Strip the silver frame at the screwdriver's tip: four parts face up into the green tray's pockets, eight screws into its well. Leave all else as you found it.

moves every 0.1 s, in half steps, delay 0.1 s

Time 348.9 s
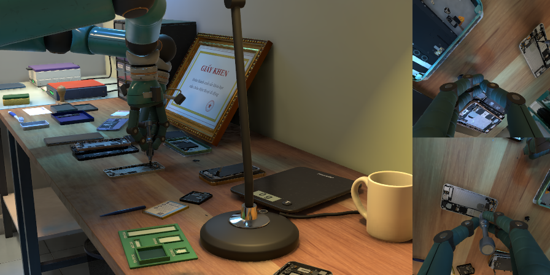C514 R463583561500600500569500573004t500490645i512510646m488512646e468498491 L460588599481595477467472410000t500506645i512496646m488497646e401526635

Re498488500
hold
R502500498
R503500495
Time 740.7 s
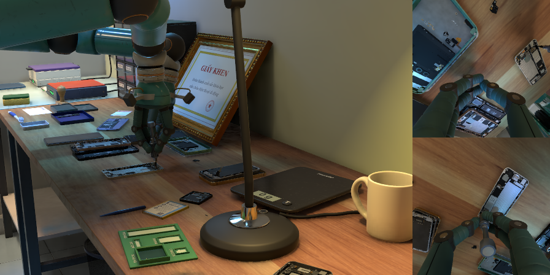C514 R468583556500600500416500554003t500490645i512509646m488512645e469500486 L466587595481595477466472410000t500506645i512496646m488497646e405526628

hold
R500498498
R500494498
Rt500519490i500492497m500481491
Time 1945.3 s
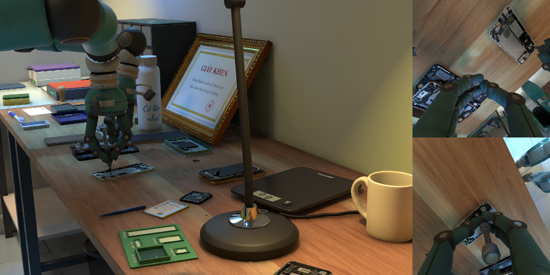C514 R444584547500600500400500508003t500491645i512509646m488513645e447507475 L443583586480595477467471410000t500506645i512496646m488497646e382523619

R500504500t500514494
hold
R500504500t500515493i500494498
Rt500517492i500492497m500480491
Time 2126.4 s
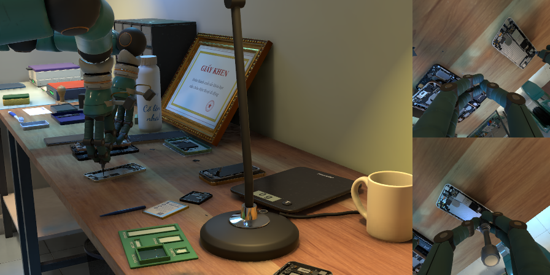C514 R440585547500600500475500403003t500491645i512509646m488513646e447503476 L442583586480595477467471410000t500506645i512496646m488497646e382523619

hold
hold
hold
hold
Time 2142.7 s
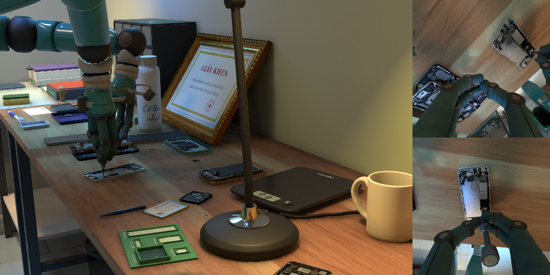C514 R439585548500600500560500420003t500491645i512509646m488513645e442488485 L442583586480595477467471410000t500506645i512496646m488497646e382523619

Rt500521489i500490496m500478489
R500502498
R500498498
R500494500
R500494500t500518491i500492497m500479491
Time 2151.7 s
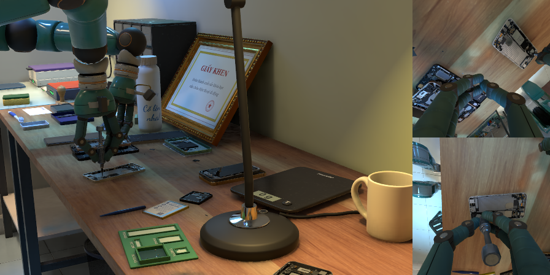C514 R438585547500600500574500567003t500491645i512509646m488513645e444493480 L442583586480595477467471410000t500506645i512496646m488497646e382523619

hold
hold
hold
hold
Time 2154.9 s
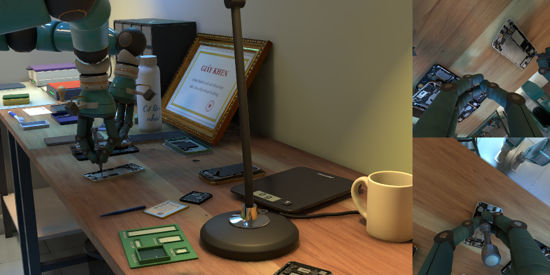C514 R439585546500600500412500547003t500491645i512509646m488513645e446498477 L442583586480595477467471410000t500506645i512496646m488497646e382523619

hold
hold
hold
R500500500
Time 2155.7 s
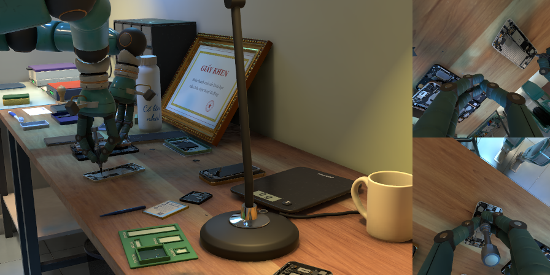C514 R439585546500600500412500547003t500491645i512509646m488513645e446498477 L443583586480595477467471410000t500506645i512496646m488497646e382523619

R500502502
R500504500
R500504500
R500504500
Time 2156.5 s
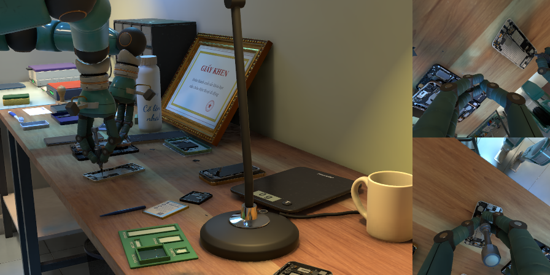C514 R439585546500600500412500547003t500491645i512509646m488513645e446498477 L442583586480595477467471410000t500506645i512496646m488497646e382523619

hold
Ri500490495
hold
hold
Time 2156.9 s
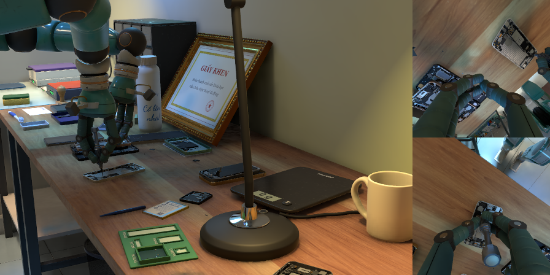C514 R439585546500600500412500547003t500491645i512509646m488513645e446498477 L442583586480595477467471410000t500506645i512496646m488497646e382523619

hold
hold
R500504498
hold
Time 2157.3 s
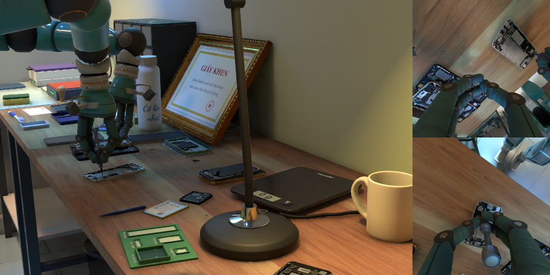C514 R439585546500600500412500547003t500491645i512509645m488513645e446498477 L442583586480595477467471410000t500506645i512496646m488497646e382523619

hold
hold
hold
hold
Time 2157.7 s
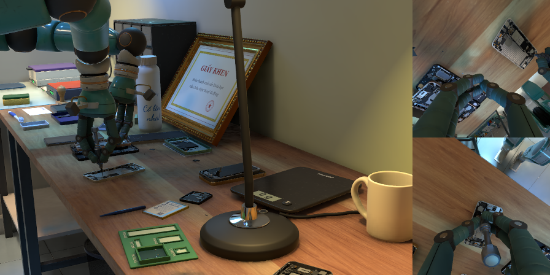C514 R439585546500600500412500547003t500491645i512509645m488513645e446498477 L442583586480595477467471410000t500506645i512496646m488497646e382523619

hold
hold
R500500500
R500496500
R500496498
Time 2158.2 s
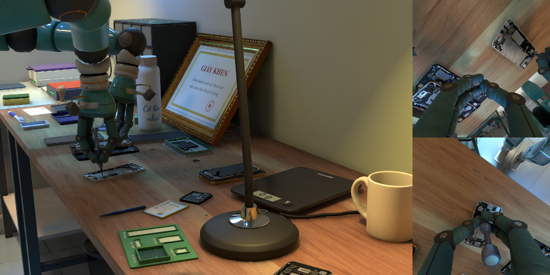C514 R439585546500600500412500547003t500491645i512509645m488513645e446498477 L443583586480595477467471410000t500506645i512496646m488497646e382523619

Rt500515493i500494498m500482492
Rt500514493i500495498
R500502500
R500504500i500495498
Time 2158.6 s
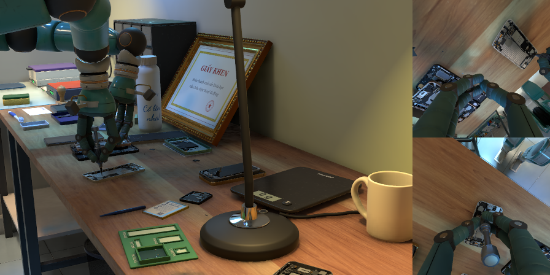C514 R439584546500600500412500547004t500490645i512509646m488513645e446498477 L443583586480595477467471410000t500506645i512496646m488497646e382523619

R500504500
R500504500
hold
R500504500t500515493i500494498
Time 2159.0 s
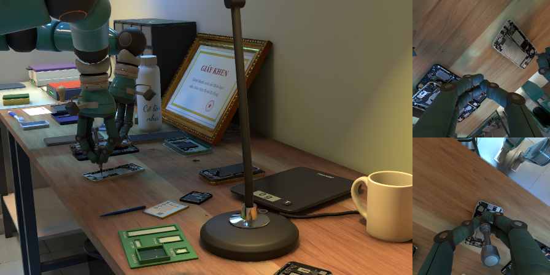C514 R439585546500600500412500547004t500491645i512509646m488513645e446498477 L442583586480595477467471410000t500506645i512496646m488497646e382523619

Rt500518491i500492497m500480491
Rt500520490i500490496m500478490
Rt500521489
Ri500490496m500478489
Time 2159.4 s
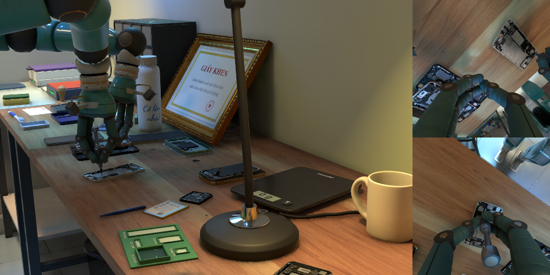C514 R439585546500600500412500547003t500491645i512509646m488513645e446498477 L442583586480595477467471410000t500506645i512496646m488497646e382523619

hold
hold
hold
hold
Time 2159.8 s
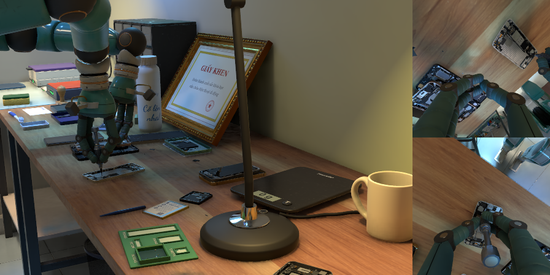C514 R439585546500600500412500547003t500491645i512509646m488513645e446498477 L442583586480595477467471410000t500506645i512496646m488497646e382523619

hold
hold
hold
hold
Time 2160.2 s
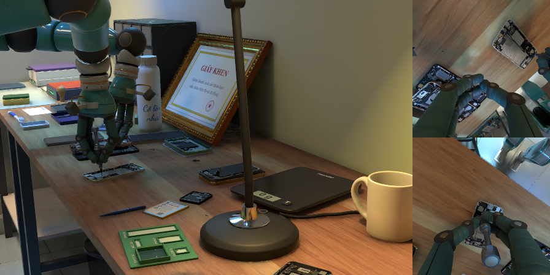C514 R439585546500600500412500547003t500491645i512509646m488513645e446498477 L442583586480595477467471410000t500506645i512496646m488497646e382523619

hold
R502504500500470500500
R502504500498438500500e500502502
R502504502498414500500
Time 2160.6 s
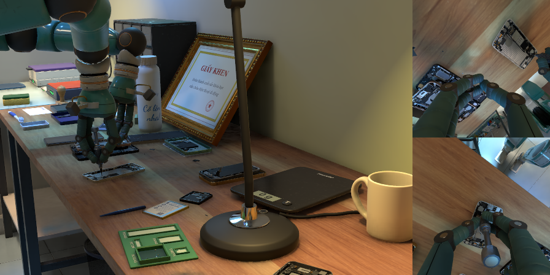C514 R439585546500600500406500534003t500491645i512509646m488513645e446498477 L442583586480595477467471410000t500506645i512496646m488497646e382523619

R502504502500402500500
R502504502500396500500e502508498
R502504502498394500500
R503504504498394500500
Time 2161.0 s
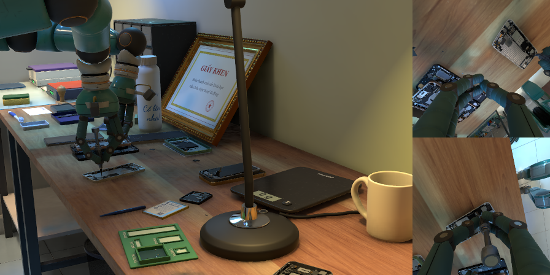C514 R439585546500600500404500474003t500491645i512509646m488513645e446500477 L443583586480595477467471410000t500506645i512496646m488497646e382523619

R500504502500396500500e502510500
R500504502500396500500
R500504502500402500500e500504502
R500504502500436500500
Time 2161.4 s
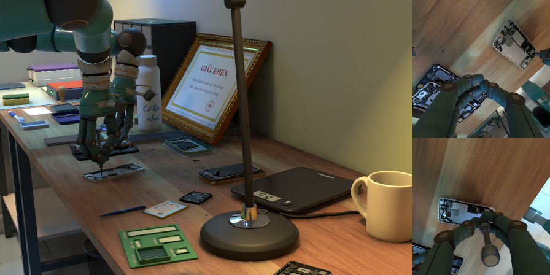C514 R440585547500600500457500410003t500491645i512509646m488513645e446502477 L442583586480595477467471410000t500506645i512496646m488497646e382523619

hold
hold
hold
hold
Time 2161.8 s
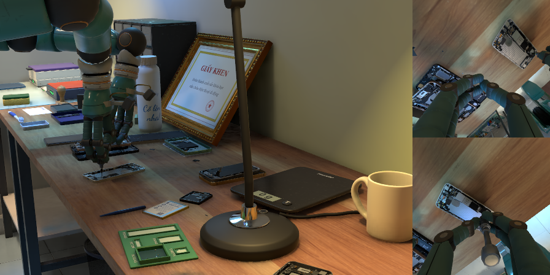C514 R440585547500600500475500403003t500491645i512509646m488513645e446502477 L442583586480595477467471410000t500506645i512496646m488497646e382523619

hold
hold
hold
hold
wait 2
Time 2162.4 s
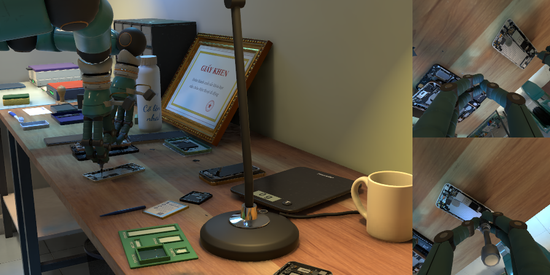C514 R440585547500600500475500403003t500491645i512509646m488513645e446502477 L442583586480595477467471410000t500506645i512496646m488497646e382523619

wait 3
R500500500
R500496500
R500488500
R500482500500506500500t500515493i500494498m500482492
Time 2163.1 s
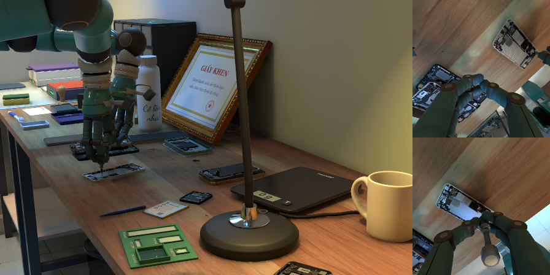C514 R440584547500600500475500403003t500491645i512509646m488513645e446501477 L443583586480595477467471410000t500506645i512496646m488497646e382523619

R500486498500542500500t500514493i500495498
R499496496500580500500m500483493e498492502
R499500496500598500500
R500500498500602500500t500517491i500493497m500481491e498492502
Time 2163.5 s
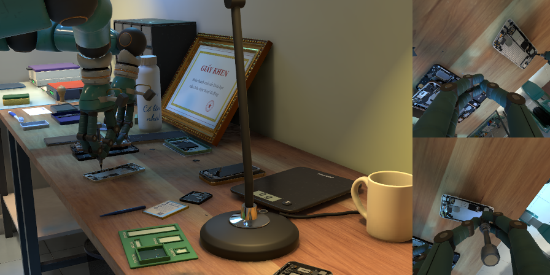C514 R440582547500600500433500426004t500490645i512509646m488513646e446499476 L443583586480595477467471410000t500506645i512496646m488497646e382523619

R500498498500604500500t500519490i500491496m500479490
R498500498500604500500t500521488i500489495m500478489e498486498
R497500496500604500500
R498500498500602500500t500520489
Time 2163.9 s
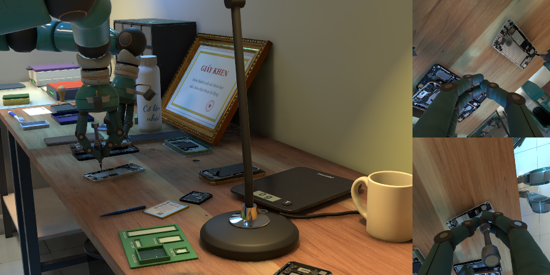C514 R439582546500600500401500484003t500491645i512509646m488513645e446498477 L443583586480595477467471410000t500506645i512496646m488497646e382523619

R496500499500602500500e498490502
R496500501502604500500
R496500503502604500500e499490504
R498500500500604500500
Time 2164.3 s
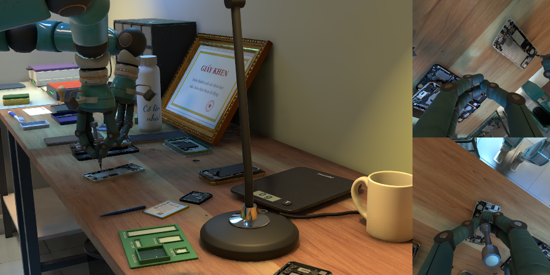C514 R439582546500600500423500564003t500491645i512509646m488513645e445496477 L443583586480595477467471410000t500506645i512496646m488497646e382523619

R498498500500602500500e495488509
R496500503500602500500
R497500505502602500500
R498502502502596500500e497490505
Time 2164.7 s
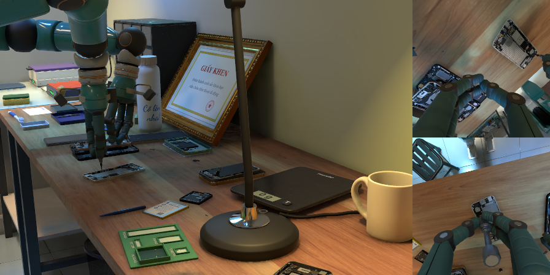C514 R438582547500600500488500599003t500491645i512509646m488513645e444494479 L442583586480595477467471410000t500506645i512496646m488497646e382523619

R500500500500562500500
hold
R500500500t500518491i500492497m500479491
Rt500514493i500495498m500482492
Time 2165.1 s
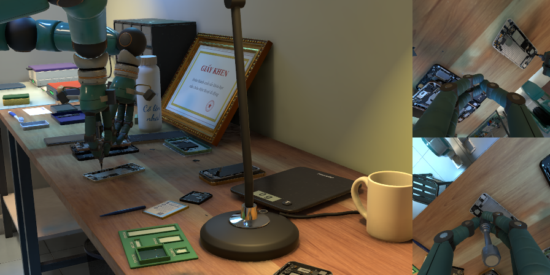C514 R438582547500600499515501599004t500491645i512509646m488513646e444492479 L443583586480595477467471410000t500506645i512496646m488497646e382523619

hold
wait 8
R500500502502544500500
R499500504502588500500e495486507
R499498504500606500500t500515493i500494498
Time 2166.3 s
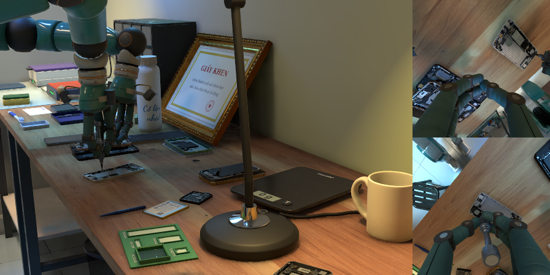C514 R438582547500600500545500590004t500491645i512509646m488513646e444491480 L443583586480595477467471410000t500506645i512496646m488497646e382523619

R501498504500606500500t500517492i500492497m500480491
R502500502502606500500t500519490i500490496m500478490e495488507
R502500502502606500500t500521489i500489495m500477489
R501500504500606502500e493484509
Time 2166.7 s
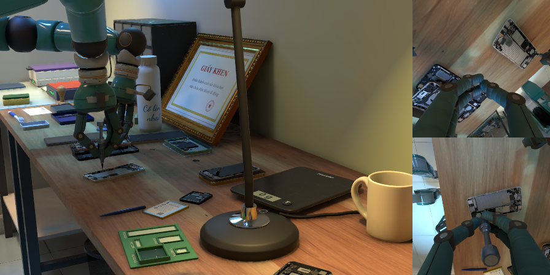C514 R438582548500600500595500532003t500491645i512509646m488513646e443489482 L443583586480595477467471410000t500506645i512496646m488497646e382523619

R503500504500606502500
R504498501502606500500
R504500499502606500500e493484505
R502500500500606500500
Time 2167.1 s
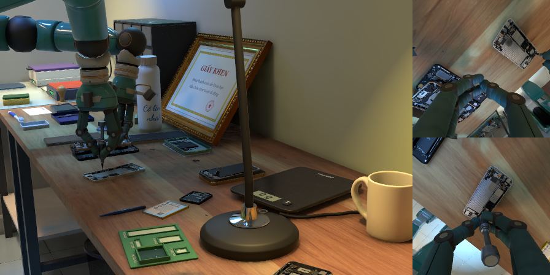C514 R439582548500600500590500456003t500491645i512509646m488513646e441486483 L443583586480595477467471410000t500506645i512496646m488497646e382523619

R502500500500600500500
R502504500500562500500
R502510498500522500500
R502512498500504500500t500518490i500492496m500479490
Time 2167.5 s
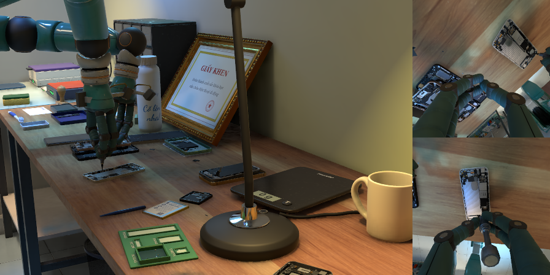C514 R439583548500600500560500420003t500491645i512509646m488513646e441485485 L443583586480595477467471410000t500506645i512496646m488497646e382523619

R500510498t500514493i500495498m500482492
R500506500
R500504500
R500504500
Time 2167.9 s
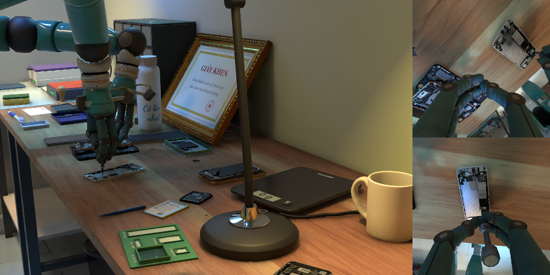C514 R439585548500600500560500420004t500490645i512509646m488513646e441486485 L443583586480595477467471410000t500506645i512496646m488497646e382523619

R500504500
hold
Rt500517492i500493497m500481491
Rt500519490i500491496m500479490
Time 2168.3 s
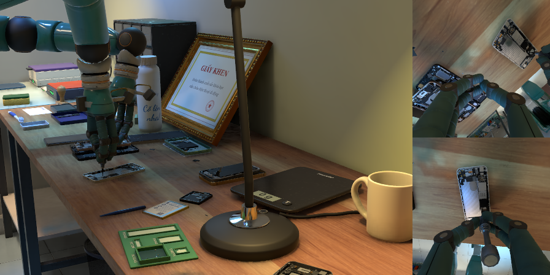C514 R439585548500600500560500420004t500490645i512509646m488513646e441486485 L442583586480595477467471410000t500506645i512496646m488497646e382523619

Rt500521489i500489495m500478489
hold
Ri500490496
hold
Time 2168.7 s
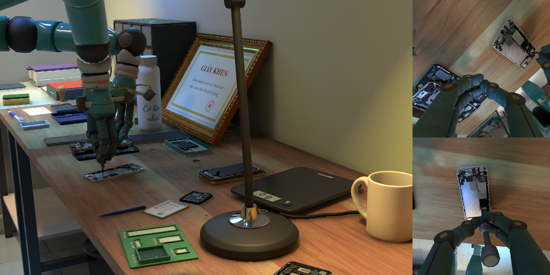C514 R439585548500600500560500420003t500491645i512509646m488513645e441486485 L442583586480595477467471410000t500506645i512496646m488497646e382523619

hold
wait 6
R500498498
R500494498
Rt500518491i500492497m500479491e496492503
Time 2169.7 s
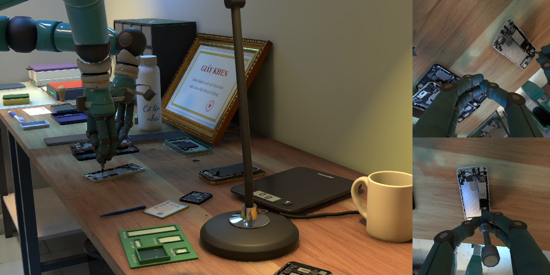C514 R439585548500600500560500420003t500491645i512509646m488513645e441486485 L442583586480595477467471410000t500506645i512496646m488497646e382523619

Rt500514493i500495498m500483492
hold
R500502500
R500504500
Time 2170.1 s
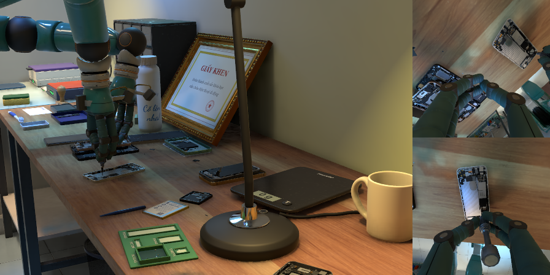C514 R439584548500600500560500420004t500490645i512509646m488513646e440485485 L443583586480595477467471410000t500506645i512496646m488497646e382523619

R500504500
R500504500
R500504500
Rt500515493i500494498m500482492
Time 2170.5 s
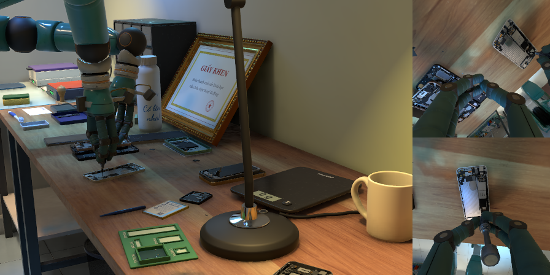C514 R439585548500600500560500420004t500490645i512509646m488513645e441485485 L443583586480595477467471410000t500506645i512496646m488497646e382523619

Rt500518491i500492497m500480491
Rt500520490i500490496m500478490
Rt500521489
hold
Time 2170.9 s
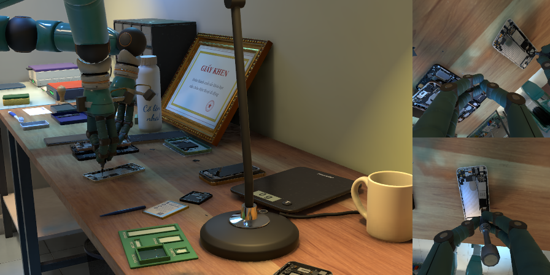C514 R439585548500600500560500420003t500491645i512509646m488513645e441485485 L442583586480595477467471410000t500506645i512496646m488497646e382523619

hold
hold
hold
hold
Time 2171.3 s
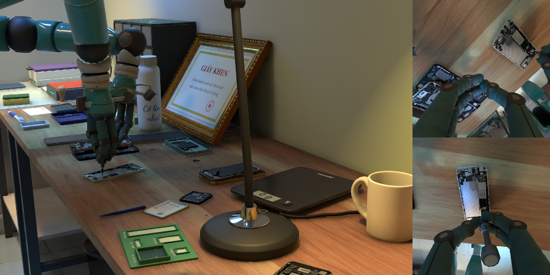C514 R439585548500600500560500420003t500491645i512509646m488513645e441485485 L442583586480595477467471410000t500506645i512496646m488497646e382523619

hold
hold
hold
hold
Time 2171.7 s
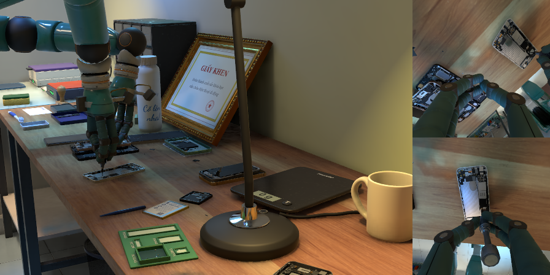C514 R439585548500600500560500420003t500491645i512509646m488513645e441485485 L442583586480595477467471410000t500506645i512496646m488497646e382523619

hold
R500504500500470500500
R498504500500440500500
R498504498498416500500e505512495
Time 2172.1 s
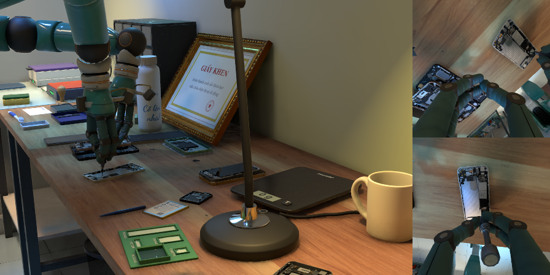C514 R439585548500600500571500429003t500491645i512509646m488513645e441486485 L442583586480595477467471410000t500506645i512496646m488497646e382523619

R496504499498404500500
R496504499500398500500
R498504498500396500500e507514491
R497504496498396500500
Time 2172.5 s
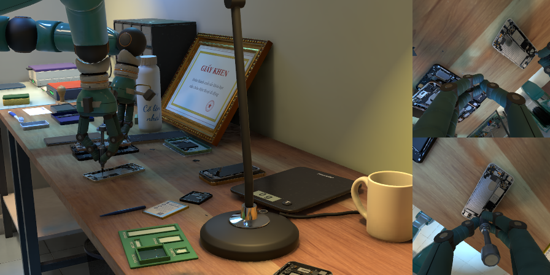C514 R438585548500600500600500491003t500491645i512509646m488513645e442489483 L442583586480595477467471410000t500506645i512496646m488497646e382523619

R497504496498396500500
R499504496500398500500e506514489
R499504496500404500500
R500504498500438500500
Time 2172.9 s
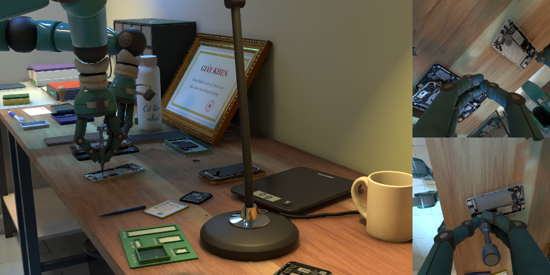C514 R438585547500600500579500561003t500491645i512509646m488513645e444492481 L443583586480595477467471410000t500506645i512496646m488497646e382523619

R500504498498476500500
hold
R500504500500500500500
hold
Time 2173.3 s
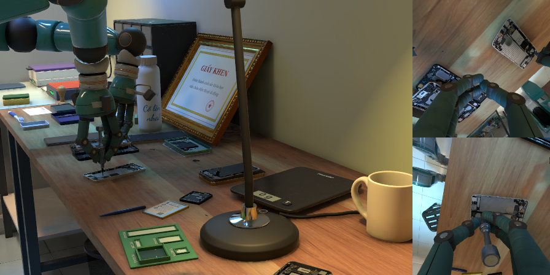C514 R438585547500600500567500575003t500491645i512509646m488513645e444492481 L442583586480595477467471410000t500506645i512496646m488497646e382523619

hold
hold
hold
hold
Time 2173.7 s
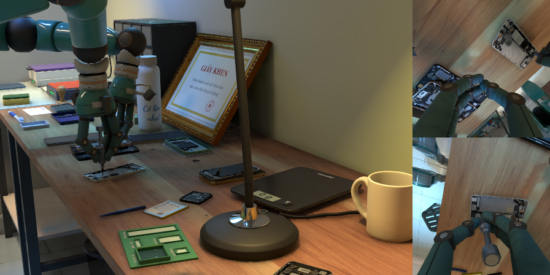C514 R438585547500600500567500575003t500491645i512509646m488513645e444492481 L442583586480595477467471410000t500506645i512496646m488497646e382523619

hold
hold
hold
hold
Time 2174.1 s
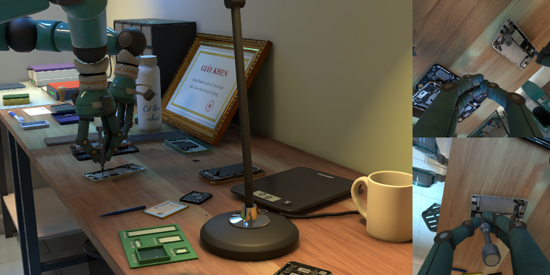C514 R438585547500600500567500575003t500491645i512509646m488513645e444492481 L442583586480595477467471410000t500506645i512496646m488497646e382523619

hold
hold
R500504498500470500500
R499504496498438500500e502506498
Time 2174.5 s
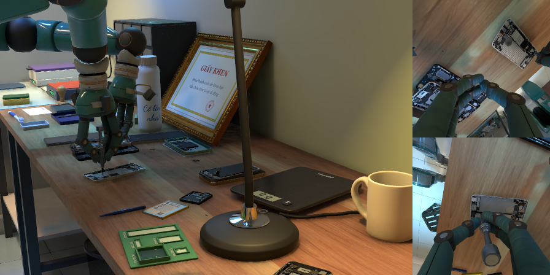C514 R438585547500600500565500576003t500491645i512509646m488513645e444493480 L442583586480595477467471410000t500506645i512496646m488497646e382523619

R499504496498416500500
R499504496498404500500e503510495
R501504496500396500500
R501504496500394500500e503508493
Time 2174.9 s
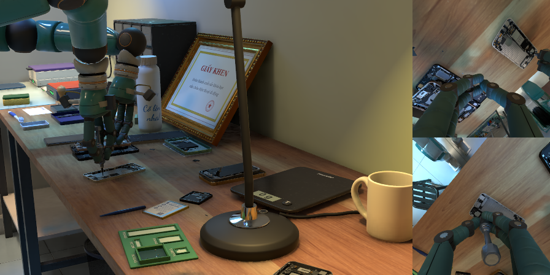C514 R438585547500600500507500600003t500491645i512509646m488513645e445494479 L443583586480595477467471410000t500506645i512496646m488497646e382523619

R501504496498396500500
R502506498498396500500
R504504497498396500500e503512495
R504504497498402500500
